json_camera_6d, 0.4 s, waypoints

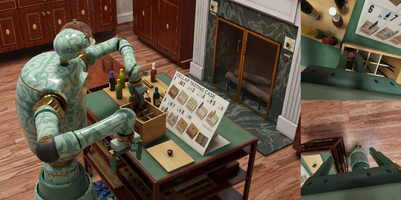R -94 247 1595, 0 86 52, -78 32 -53, 110. L -53 5 2216, 19 75 64, 63 41 -66, 22. Base. Camera 2072, 0 -86 -51
{"right": {"position": [-0.094, 0.247, 1.595], "rotation": [0.622, 0.407, -0.668, -0.783, 0.320, -0.534], "gripper": 0.110}, "left": {"position": [-0.053, 0.005, 2.216], "rotation": [0.750, -0.527, 0.398, 0.634, 0.405, -0.658], "gripper": 0.022}, "base": [0.000, 0.000, 0.000]}

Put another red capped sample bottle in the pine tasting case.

{"right": {"position": [-0.094, 0.247, 1.595], "rotation": [0.622, 0.407, -0.668, -0.783, 0.320, -0.534], "gripper": 0.110}, "left": {"position": [-0.053, -0.041, 2.187], "rotation": [0.750, -0.525, 0.403, 0.635, 0.399, -0.662], "gripper": 0.022}, "base": [0.000, 0.000, 0.000]}
